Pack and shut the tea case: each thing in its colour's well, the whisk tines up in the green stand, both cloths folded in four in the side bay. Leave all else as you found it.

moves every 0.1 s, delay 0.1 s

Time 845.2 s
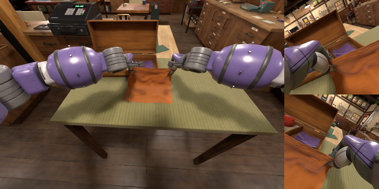C547 R536587367487595530509471595000t513539625i523546624m506550625r490543555e596536280 L486587368514594530504530405000t515461625i524452625m506453625r490457555e414545293 E503548

R495509469502513498500 L496509473502496502500
R495510471503512497500e497509503 L497511474503497502500
R495512474505511497500e494510505 L497513475505497502500e492511495
R495514476506510497500e492514505 L497515477507497501500e495511495
R495516477507509497500e489517505 L497515479508497501500
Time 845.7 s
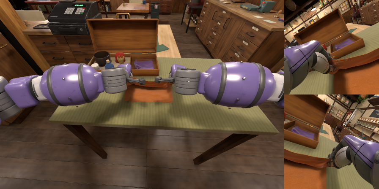C547 R533591352499592539529463588000t513539625i523546624m506549625r490543555e595540280 L484591353510592538509537407000t515461625i524452625m506453625r490457555e409550289 E503548

R496518479506509497500e488518505 L498517481506497501500
R496517481506508498500e486518505 L498517483506497501500
R497517483505506498500 L499516484505498501500
R497517484504505498500 L498517485504499501500
R498516486503504499500 L499515488503500501500
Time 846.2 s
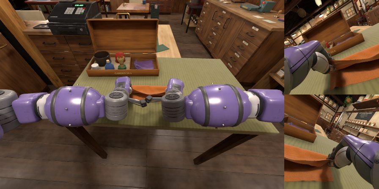C547 R532599342508587548539453579000t513539625i523546624m506549625r490543555e589549282 L482599344507587548513547413000t515461625i524451625m506453625r490457555e408557286 E503548

R497514488502504499500 L499514490502499501500
R498508494 L500508495
R498504498501501498500
R499500500501501498500 L500501500500498501500
hold
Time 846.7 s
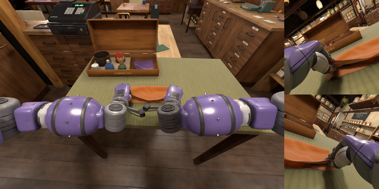C547 R531604338510586550541450576000t513539625i523546624m506549625r490543555e587554282 L482604341507586551512550414000t515461625i524452625m506453625r490457555e407561283 E503548

L500500501
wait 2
Rt503512496i499500500m500498498r500499502 Lt501489496i499502499m500501498r500501502
Rt502500498i501509501m500507500r500499505 Lt500500499i500492501m501491500r500501505
Rt502492499i502515501m500513500r500496507 Lt500508499i500487500m501485500r500502509
Rt501490500i501515500m500513501r500497507 Lt500509499i501485500m500484500r500502508
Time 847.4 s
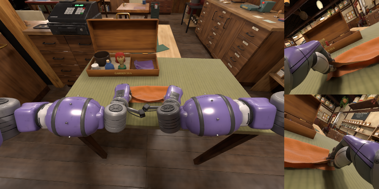C547 R531604338511586550542450576000t513539625i523548625m506550625r490542557e587555282 L482604341507585551512550414000t515461625i524451625m506452625r490458557e407561283 E503548

Ri500511500r500500506 Li500489499m500490501r500501505
Rt500497500i499504500m500503500 Li500495500m500497501
Rr500501502
R501500500 L499499501t500500501m500501500
R508497500 L492497501
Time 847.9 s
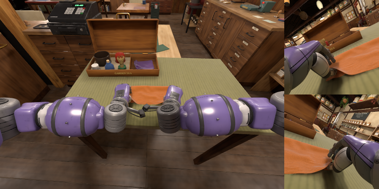C547 R531604338511586550542450576018t515530624i524564625m506564625r490540566e587555282 L482604341507585551512550414018t515470624i524436626m506436626r490460566e407561283 E503548

R516494499e512491495 L484494502
R518491498500500499500 L481491501
R515490496499498499500 L482490499499501501500e483486493
R509488494498493498500 L486489498498507502500e480482491
R502485491497488497500 L491488497497512504500e479480489
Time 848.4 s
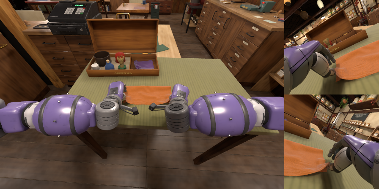C547 R538601337511586550540450577018t515531624i524563625m506563625r490540566e593551279 L474601341506586551512550414018t515470625i524437626m506437626r490460566e401557280 E503548

R497483489497484497500 L493486494497515505500e478478487
R494481488496483496500 L494483493496517505500
R493482487496483496500 L495484491496517505500
R492484488496482496500 L495485490496517505500
R492488488495482497500e515481486 L495487488496518505500
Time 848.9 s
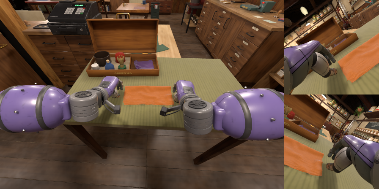C547 R536592331504588547515453587018t515531624i524563625m506563625r490540566e603541272 L471593338511589543484545412018t515470625i524437626m506437626r490460566e390546274 E503548

R491491488493483498500 L496489488496518505500
R490495488492483499500 L497492486496517505500
R490498488492483499500 L497495485496517505500
R489498488493484498500 L497497484496518505500
R486499487492484497500 L497498483496518505500
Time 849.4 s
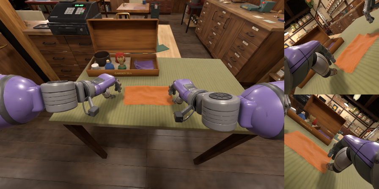C547 R531588324494593535484464592018t515531624i524563625m506563625r490540566e609534265 L469588330514593532453535419018t515470625i524437626m506437626r490460566e382537265 E503548

R484500485492484495500 L498499483496517505500
R483500484493484494500e495484507 L498500482496517506500e495484493
R482500482494484494500 L498500481496517506500
R482499482494484494500 L498500481496517505500
R481499481494483494500 L498501481495518505500
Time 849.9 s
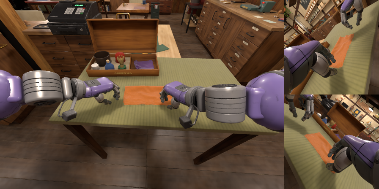C547 R523588316494597522457477587018t515531624i524563625m506564625r490540566e608527267 L468588321514596523428525435018t515470625i524437626m506437626r490460566e379529260 E503548

R482500482494484494500 L498501482495518506500
R482500482495484495500 L499500482496517506500
R481500480495483495500 L499500480496518506500
R481500480496482496500e484483512 L499500480496518505500
R481500481496482497500e485484511 L499500481496518505500
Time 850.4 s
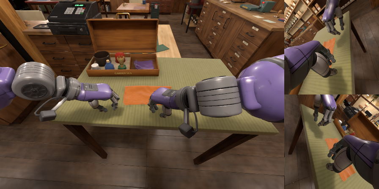C547 R512588304500599510428493569018t515531624i524563625m506564625r490540566e602520273 L466588309509599510408512463018t515470625i524437626m506437626r490460566e379525258 E503548

R481500481496482497500 L499500482496517505500e503496505
R481500480496482497500 L499500482496517505500
R481500480497482498500 L499500485496514504500
R481502479497482499500 L499501488497511504500
R481500480497482500500 L500499494
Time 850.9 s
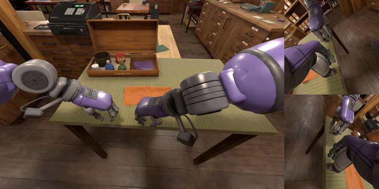C547 R502589294503600505409501542018t515531624i524563625m506564625r490540566e593513280 L465589300502600502400502492018t515470625i524437626m506437626r490460566e380525261 E503548

R481499481497482501500
R481500480498482501500 L500500500499500500500
R482500480498482502500
R484500483498484502500
R487500486499487502500
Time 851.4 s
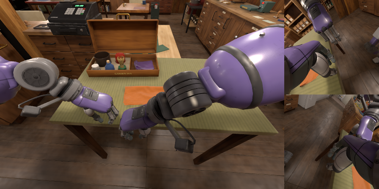C547 R492589283501600501400501509018t515531624i524563625m506564625r490540566e583509285 L465589298500600500400500497018t515470625i524437626m506437626r490460566e380524262 E503548

R492500491499493501500
hold
hold
hold
B503499499
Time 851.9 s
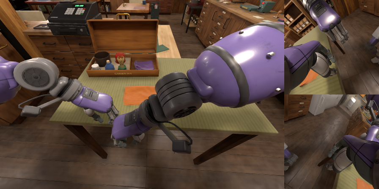C547 R488589279500600500400500497018t515531624i524563625m506564625r490540566e579508287 L465589298500600500400500497018t515470625i524437626m506437626r490460566e380524262 E503548

B512497498
B524494495
L501502503500500500500 B536490492
B547487490
B555484489
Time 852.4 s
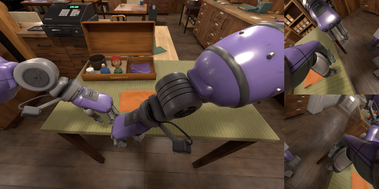C547 R488589279500600500400500498018t515531624i524563625m506564625r490540566e580508288 L465589298500600501400500497018t515470625i524437626m506437626r490460566e381524262 E503548

R501501502 B559483488
B562483487
B562483487
B558484487
B552485489
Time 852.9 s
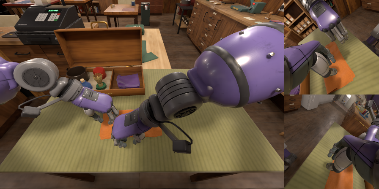C547 R488589279500600500400500498018t515531624i524563625m506564625r490540566e578508284 L465589298500600501400500497018t515470625i524437626m506437626r490460566e379524258 E503548

B542488491
B531491493
L499499498 B519495496
hold
L499499498
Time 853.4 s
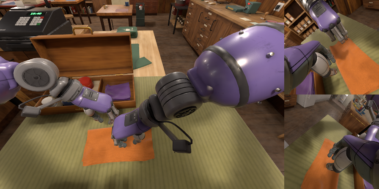C547 R488589279500600500400500498018t515531624i524563625m506564625r490540566e579508286 L465589298500600500400500497018t515470625i524437626m506437626r490460566e380524261 E503548

hold
hold
hold
hold
hold
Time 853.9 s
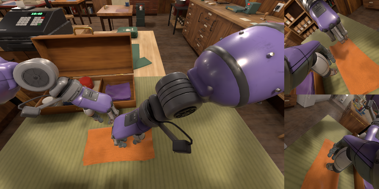C547 R488589279500600500400500498018t515531624i524563625m506564625r490540566e579508287 L465589298500600501400500497018t515470625i524437626m506437626r490460566e380524261 E503548

R499501499t500498500i500501500m500501500 L501501499
R495505498t500493500i500507500m500507500 L506505498t500505500i500495500m500495500
R491510496500499500500t500488500i500512500m500512500 L511510496500499500500t500511500i500489500m500489500
R488513494500498501500t500487500i500513500m500513500 L514513495t500514500i500486500m500486500
R488514494 L514514495500499499500
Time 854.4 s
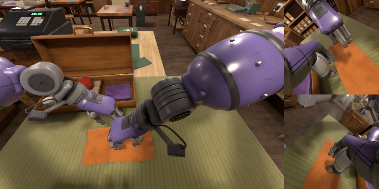C547 R486592278500600500400500497035t515522624i524572625m506572625r490540566e577511289 L468592297500600501400500496032t515477625i524429626m506429626r490460566e381525263 E503548

R488514494500499500500 L514514495
R488513494500499500500 L514514495499499499500
R489515495500499501500 L513515496
R491517496500499501500 L511516497500499500500
R494518497 L507518498e507504510
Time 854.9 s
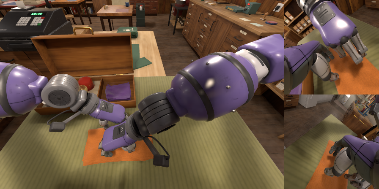C547 R479600275499600500400499495048t515515624i524578625m506578625r490540566e571520294 L476599295501600500400501494047t515484625i524422626m506422626r490460566e385527270 E503548

R497518498 L503518498e505504507
R499515499 L501514500
R500510500 L500510500
R501505501 L500505500
hold
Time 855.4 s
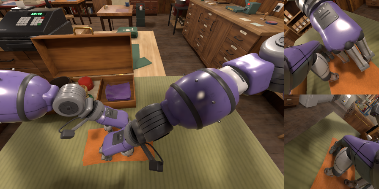C547 R478607274499600500400499494048t515515624i524578625m506578625r490540566e569529295 L477607294501600500400501494048t515484625i524422626m506422626r490460566e388529274 E503548

hold
Rt500503500i500497500m500498500 Lt500495500i500503500m500503500
Rt500505500i500495500m500495500 Lt500493500i500506500m500505500
Lm500505500
Ri500495500m500496500 Lt501494500i500506500m500505500
Rt500504500i500495500m500496500 Lt501494500i500506500m500505500
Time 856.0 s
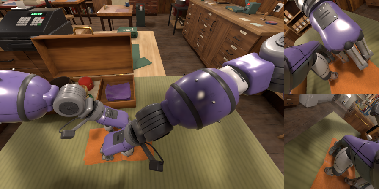C547 R478607274499600500400499494041t515518624i524574625m506574625r490540566e569529295 L477607294501600500400501494038t514480625i524427626m506427625r490460566e388529274 E503548

Ri500495500m500496500 Lt501494500i500506500m500505500
Ri500495500m500496500 Lt500494500i500506500m500505500
Rt500504500i500495500m500496500 Lt500494500i500506500m500505500
Ri500495500m500496500 Lt500493500i500507500m500505500
R500502500t500504500i500495500m500496500 Lt500493500i500507500m500506500
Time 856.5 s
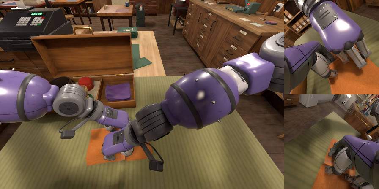C547 R478607274499600500400499494031t515521624i524567625m506568625r490540566e569529295 L477607294501600500400501494023t515473625i524436626m506435626r490460566e388529274 E503548

Rt500504500i500495500m500496500 L499502500t500493499i500507499m500506499
Rt500505500i500495500m500496500 Lt501493499i500507499m500506499
Ri500494500m500496500 Lt501493499i500507499m500505500
Rt500505500i500494500m500496500 Lm500504501
Rt500505500i500494500m500496500 Lt500494500i500505500m500505500
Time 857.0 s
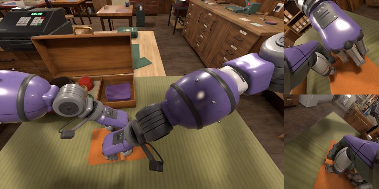C547 R478607274499600500400499494020t515525624i524559626m506562625r490540566e569529295 L477607294501600500400501494006t515465625i524446625m506443625r490460566e388529274 E503548

Rt501505500i500494500m500496500 Lt500501500i499505500m500505500
Rt501506500i500493499m500496500 Li499506499m500506500
Rt501506500i499493499m500496500 Lt500500499i499506498m500506499
Rt500506500i499494499m500495500 Lm500506499
Rt500506500m500495500 Lt500492498i499502499m500502498
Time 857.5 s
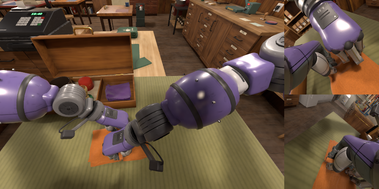C547 R478607274499600500400499494007t515531625i524550626m506555625r490540566e569529295 L477607294501600500400501494002t515467625i524452625m507449626r490460566e388529274 E503548

Rt500506500m500495500 Lt501486497i498504499m499503498r500500498
Rt500507500m500495500 Lt502482494i498506497m499505496r500500497
Rt500502500m500495500 Lt502482494i498507497
Rt501509498i499497499m500497499r500500499 Lm500506497r500500497
Rt502515496i498494498m499495497r500500497 Lr500500497
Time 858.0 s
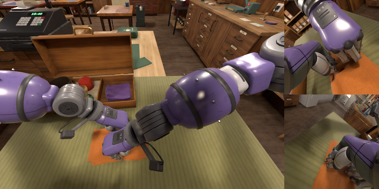C547 R478606274499600500400499494000t514533626i524548625m507550626r490540566e569529295 L477607294501600500400501494000t515464625i524451625m506450624r490460563e388529274 E503548

Rt502520494i498492497m499493496
Rm499493496r500500497 Lr500499497
Rr500500497
R500501500t503518494m499492496 L500501500r500499497
R500496500500500499500r500500497 L500495500
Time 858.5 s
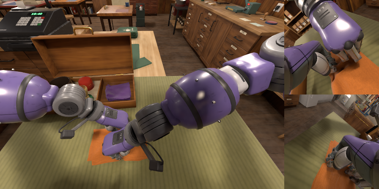C547 R478606274499600500400499494000t514536625i525546624m506550626r490540562e569529295 L477607294501600500400501494000t515464625i524451625m507450624r490459558e388529274 E503548

R500490500 L500490500500500501500r500499498
R500491500r500501497 L499491500i497508497
R500496500r500501497 L500496500r500499499
hold
Rr500501498
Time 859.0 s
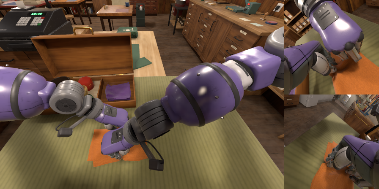C547 R478603274500600500400500494000t514536625i525546624m506549626r490541557e569526295 L477603294500600500400500494000t516463624i524451625m507451624r490457556e387528273 E503548

R501499501 L500499501
R503490506r500502499e500482498 L502491506
R505481512500499499500e501468496 L505481512e502495503
R507471518e504458492 L508470518e506486507
R509465521e508455487 L509465521500499501500e509481510
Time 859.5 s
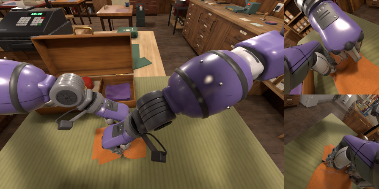C547 R480598278500600500400500493000t514536625i525546624m506549626r490543556e569519294 L478598297500600500400500494000t516463624i524451625m507451624r490457556e388526274 E503548

R511460524e515465485 L511460524e512480509
R511459526e523481485 L511458526e511483511
R511457527e525494487 L512457528e512483511
R512460527499499500500e522501490 L512461528500499500500e515484511
R514463531e518504492 L514463532e519485514
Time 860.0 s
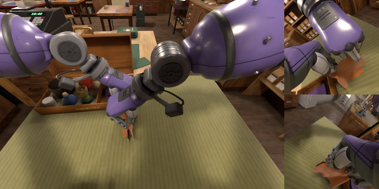C547 R485576291500600500400500493000t514536625i525546624m506549626r490543556e578505287 L484576311499600500400499493000t516463624i524451625m507451624r490457556e394517279 E503548

R515469535500499500500e513505495 L515468535e523490517
R516477537500499500500e508507498 L515476537e524493518
R516484537e505508500 L515484537500499499500e526495518
R516491538e502509502 L516491538
R516496538e499511504 L516496538500499500500
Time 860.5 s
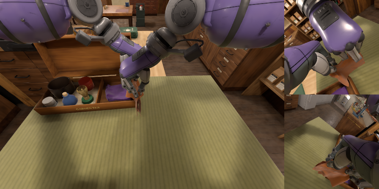C547 R494563310500600500400500492000t514536625i525546624m506549626r490543556e584508284 L492563330500600500400500492000t516463624i524451625m507451624r490457556e406512288 E503548

R517500538500499500500e497511505 L516500538
R517502539e493510507 L516502539
R517502540e492510507 L517502540501499500500
R516503538501500499500e488509509 L516503539
R514502532i497495498e489506507 L513503533
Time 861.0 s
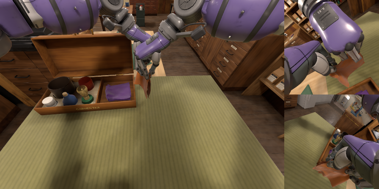C547 R503563331499600499400499491000t514536625i525546624m506549626r490543556e582514287 L501563350500600499400500491000t516463624i524451625m507451624r490457556e424514298 E503548

R512501527e490505506 L511501528
R508501519e491505506 L508500520
R505501513500500500500e493504504 L505501513
R503501506t503518494i497494497e496502503 L502501506
R501500502e500499499
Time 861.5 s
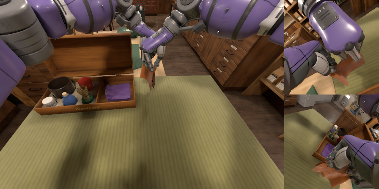C547 R508564342500600499400500490000t514536625i524546624m506549626r490543556e577517291 L506564362500600499400500490000t516463624i524451625m507451624r490457556e441518302 E503548

R500499500501500500500
hold
hold
hold
hold
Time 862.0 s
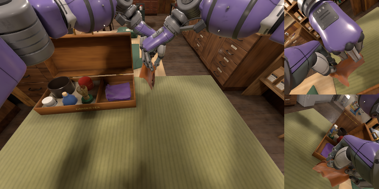C547 R508563342500600500400500490000t514536625i523547625m506550626r490543556e577516290 L506563362500600500400500490000t516463624i524451625m507451624r490457556e441518302 E503548

hold
hold
hold
hold
hold
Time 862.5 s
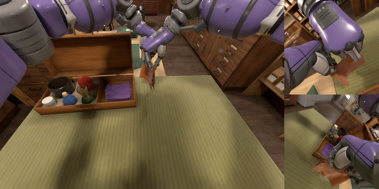C547 R508563342500600500400500490000t514536625i523547625m506550626r490543556e577516291 L506563362500600500400500490000t516463624i524451625m507451624r490457556e441518302 E503548

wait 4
R498512500 L498512500
R495523500 L495524500
R490531499 L490531500
R485530498 L485529499
R477524497e486510507 L476524497
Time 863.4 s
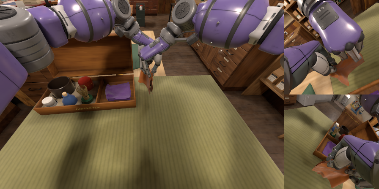C547 R505573342500600500400500490000t514536625i523547625m506550626r490543556e576520291 L503573362500600500400500490000t516463624i524451625m507451624r490457556e439522302 E503548

R470516497e481502507 L470516496
R466512496 L466512496
R465511496 L465512496e474503493
R467513497 L468513497
R470517497 L470516497
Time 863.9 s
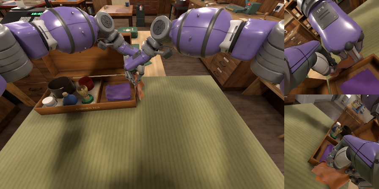C547 R489582341500600500401500490000t514536625i523547625m506550626r490543556e566524295 L487582360500600500400500490000t516463624i524451625m507451624r490457556e425527299 E503548

R471520497 L471521497
R472522497 L471522497
R473521497e477510503 L473521497
R474518497e477508502 L474518497
R474515497e476510502 L474515497
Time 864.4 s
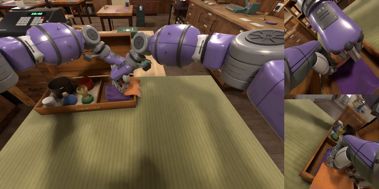C547 R474593339500600500400500490000t514536625i523547625m506550626r490543556e554530298 L471593359500600500400500490000t516463624i524451625m507451624r490457556e415532296 E503548

R474513497e477508500 L474513497
R475511497 L476510498
R477508497 L477508498
R479506498 L479507498
R482505498e484510498 L482505498e493499495
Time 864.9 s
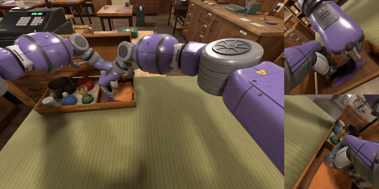C547 R461598338500600500400500490000t514536625i523547625m506550626r490543556e541534298 L459598357500600500400500490000t516463624i524451625m507451624r490457556e409536292 E503548

R489503498e490509499 L489503499
hold
hold
hold
hold
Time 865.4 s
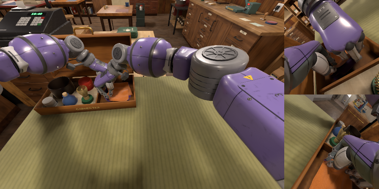C547 R457599337500600500400500490000t514536625i523547625m506550626r490543556e537537298 L455599357500600500400500490000t516463624i524451625m507451624r490457556e407536291 E503548

hold
Rt503517494i498493497m499493496 Lt501485495m499504498
Rt502510496i500499499m500499497r500499503 Lt500491497i499501499m499499499r500501503
Rt502499498i501510501m500509499r500499505 Lt500501499i500491500m499490501r500503506
Rt501492500i501519502m500515500r500497508 Lt499508500i500486501m500484501r500501506
Rt501490501i500516501m500514501r500499506 Lt499511501i500483501r500501506
Rt500492501i499510500r500499505 Lt500508501i500491500r500500505
Rt500497500i499502499m500502500 Lt500503500
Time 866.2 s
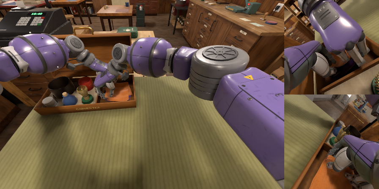C547 R457599337500600500400500490017t515531624i525563626m507563625r490541563e537537298 L455599357500600500400500490017t515469624i524438626m506437625r490459562e407536291 E503548

Rr500499502
R500499500 L500498500
R500492500 L500492500
R501488501e504500500 L501488500
R506494501e506507501 L506495500
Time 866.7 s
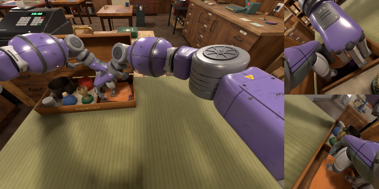C547 R457598337500600500400500490022t515528624i524565625m507565625r490540566e537537298 L455598357500600500400500490022t515472624i524435625m507435625r490459566e407535290 E503548

R510506501e510514499 L510506501
R508513501e506512499 L508514501
R503516500 L503516500
R500513500 L500513500
R499507500
